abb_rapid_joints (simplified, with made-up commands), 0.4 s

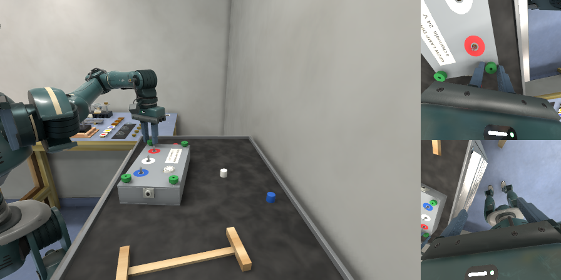R joints 126 7 -80 96 -52 98 -84, 284 52 1300, 0 0 -100, 0 -100 0, 110. L joints 76 143 -61 135 -69 95 105, 119 472 1165, 0 1 -100, -94 -34 -1, 29. Torso joints 493. Base. Camera 778 105 1457, -65 66 -37, 70 71 3
T_ROB_R: MoveAbsJ [126.4,6.5,-80.3,96.4,-52.1,97.6,-84.2], v10, fine, tool0;
T_ROB_R: g_MoveTo 110.0;
T_ROB_L: MoveAbsJ [75.6,143.2,-61.3,135.1,-68.5,95.3,105.5], v10, fine, tool0;
T_ROB_L: g_MoveTo 28.8;
Set_torso [493.2];
Set_base [0.0,0.0,0.0];

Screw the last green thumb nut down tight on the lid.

T_ROB_R: MoveAbsJ [126.5,6.6,-80.2,96.3,-52.0,97.8,-84.3], v10, fine, tool0;
T_ROB_L: MoveAbsJ [74.9,143.4,-61.0,134.8,-67.9,94.9,151.7], v10, fine, tool0;
Set_torso [492.3];
Set_base [0.1,0.1,0.0];
